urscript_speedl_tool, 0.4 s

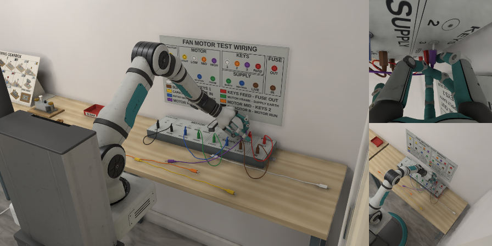R 235 721 1288, 81 59 -7, 56 -73 39, 0, tips 0 -6 132, 28 -10 147, 4 4 134, -6 4 134, -111 -36 130. Base. Camera 814, -2 46 89, 100 5 0

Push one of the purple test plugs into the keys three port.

speedl(in_tool([0.018, -0.003, -0.032, 0.00, 0.00, 0.00]), a=5)
rq_move(246)
set_thumb([0.000, 0.000, 0.000])
set_index([0.000, 0.000, 0.000])
set_middle([0.000, 0.000, 0.000])
set_ring([0.000, 0.000, 0.000])
set_little([0.000, 0.000, 0.000])
set_base([0.000, 0.000, 0.000])
